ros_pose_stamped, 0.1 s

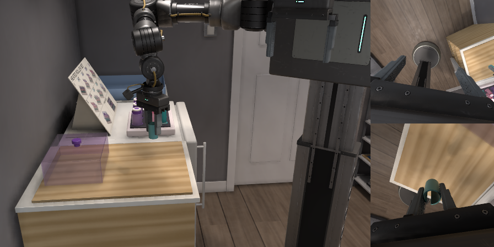R 369 -468 173, 1 0 -100, -21 -98 0, 32. L 457 -8 480, 0 0 -100, 0 -100 0, 110. Base. Camera 1235 196 622, -79 -49 -37, -53 85 0
right_pose: {position: {x: 0.3689, y: -0.4676, z: 0.1732}, orientation: {x: -0.994, y: 0.106, z: -0.002, w: 0.002}}
right_gripper: {position: 0.0315}
left_pose: {position: {x: 0.4569, y: -0.0077, z: 0.4801}, orientation: {x: -1.000, y: 0.000, z: 0.000, w: 0.000}}
left_gripper: {position: 0.1100}
base: {forward: 0.0000, left: 0.0000, turn_left: 0.000}

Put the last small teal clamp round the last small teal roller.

right_pose: {position: {x: 0.3186, y: -0.4977, z: 0.1728}, orientation: {x: -0.994, y: 0.107, z: 0.000, w: 0.001}}
right_gripper: {position: 0.0000}
left_pose: {position: {x: 0.4572, y: -0.0070, z: 0.4798}, orientation: {x: -1.000, y: 0.000, z: 0.000, w: 0.000}}
base: {forward: 0.0000, left: -0.0001, turn_left: 0.000}
